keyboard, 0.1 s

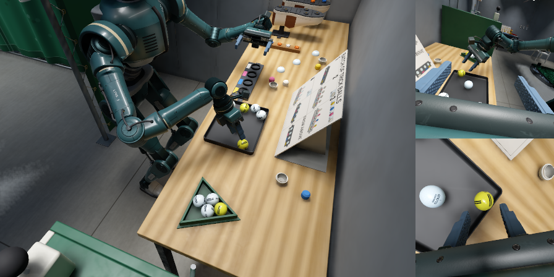R 110 710 659, 41 90 -13, 47 -33 -82, 51. L 176 545 977, -38 7 -92, -93 -3 37, 110. Base. Camera 794, 0 75 67, 100 0 0

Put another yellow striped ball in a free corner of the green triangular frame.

R> d3 f10
